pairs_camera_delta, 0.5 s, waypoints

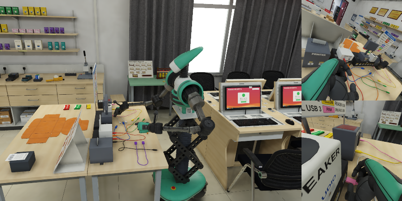R -366 154 2169, -54 80 26, -14 -39 91, 10, tips 17 30 106, 18 64 108, 7 44 74, -10 41 65, -21 38 58. L -56 175 1586, -2 6 100, 100 1 2, 12, tips 17 -28 106, 18 -66 108, 7 -44 74, -10 -40 66, -21 -39 59. Base. Camera 934, 3 -94 -35

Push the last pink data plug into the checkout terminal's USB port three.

R: position x=-2 y=+5 z=+2 rotation rx=-1.1 ry=-7.1 rz=+7.2 grip=-1 thumb thumb_x=-1 thumb_y=+0 thumb_z=+0 index index_x=-1 index_y=+1 index_z=+1 middle middle_x=+0 middle_y=+0 middle_z=+0 ring ring_x=+0 ring_y=-1 ring_z=+2 little little_x=+0 little_y=+1 little_z=+1 | L: position x=+0 y=+0 z=+1 grip=+1 thumb thumb_x=+0 thumb_y=+0 thumb_z=+0 index index_x=-1 index_y=-1 index_z=+0 middle middle_x=+0 middle_y=+0 middle_z=+0 ring ring_x=+0 ring_y=+0 ring_z=-1 little little_x=+1 little_y=+0 little_z=+0 | base forward=+0 left=+0 turn_left=+0.0
